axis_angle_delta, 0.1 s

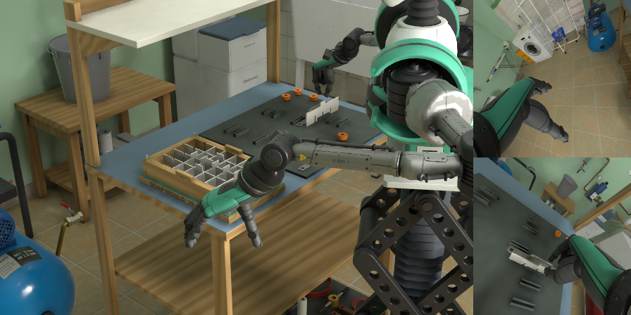R 284 -658 901, 0 0 -100, 82 -57 0, 5, tips 15 32 125, 15 62 126, 7 43 74, -10 41 66, -21 39 60. L 336 449 1069, 0 0 -100, -100 0 0, 96, tips 15 12 123, 21 -106 124, 4 -106 125, -13 -107 122, -28 -104 102. Base. Camera 46 1548 1833, 21 -86 -47, -98 -22 -3

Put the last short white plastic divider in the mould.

right position: 0.0 0.1 -0.4; rotation: 0.01 0.13 0.99 0.2; gripper: 0.5; thumb: 0.0 0.0 0.0; index: 0.0 0.0 0.0; middle: 0.0 0.0 0.0; ring: 0.0 0.0 0.0; little: 0.0 0.0 -0.1
left position: 0.0 0.0 0.0
base: 0.0 0.0 0.0
